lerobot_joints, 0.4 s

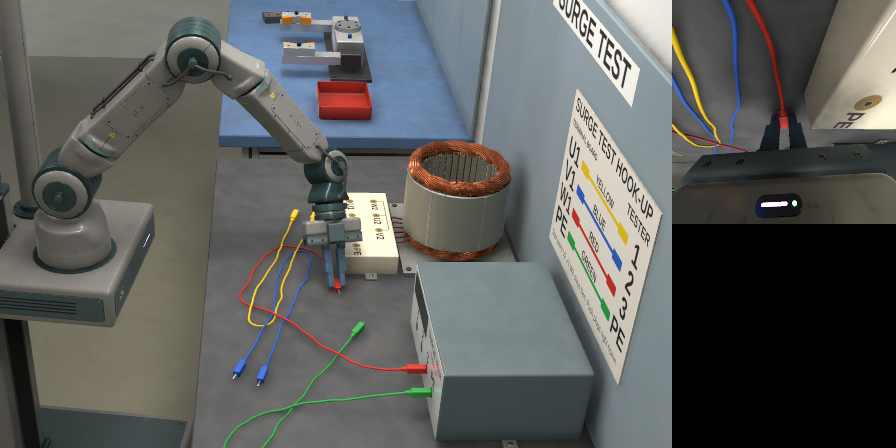R joints -3 36 8 105 -52 46 120, 594 -34 16, 17 -49 -86, 95 32 0, 12. Torso joints 479. Base. Camera 676 -1637 1115, -5 85 -52, 100 8 5
{"j1.pos": -2.7, "j2.pos": 36.2, "j3.pos": 7.6, "j4.pos": 105.1, "j5.pos": -52.3, "j6.pos": 46.4, "j7.pos": 119.6, "grip.pos": 11, "t1.pos": 479.5, "forward.pos": 0.0, "left.pos": 0.0, "turn_left.pos": 0.0}

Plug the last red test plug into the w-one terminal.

{"j1.pos": 6.4, "j2.pos": 32.6, "j3.pos": 15.9, "j4.pos": 99.4, "j5.pos": -33.9, "j6.pos": 51.7, "j7.pos": 106.0, "grip.pos": 0, "t1.pos": 479.4, "forward.pos": 0.0, "left.pos": 0.0, "turn_left.pos": 0.0}
